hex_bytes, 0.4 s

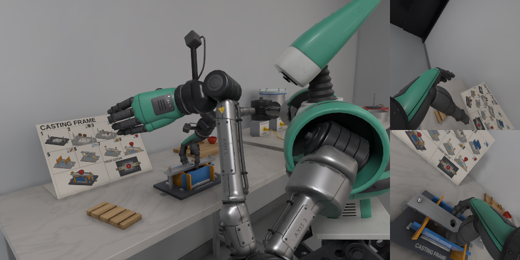R -30 369 1074, 1 100 -1, -68 2 73, 45, tips 15 17 124, 24 77 126, 6 77 125, -10 42 57, -22 41 53. L -132 81 635, -45 23 86, 86 -14 49, 96, tips 15 12 123, 21 -106 124, 4 -106 125, -13 -107 122, -28 -104 102. Base. Camera 455, -1 21 98, 100 4 0

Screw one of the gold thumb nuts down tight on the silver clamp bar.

8007F773D8008008008748008008008007F18008008008008027E183B8057EE830800800800800800800000800800800800800800800800800800800800800800800800800800
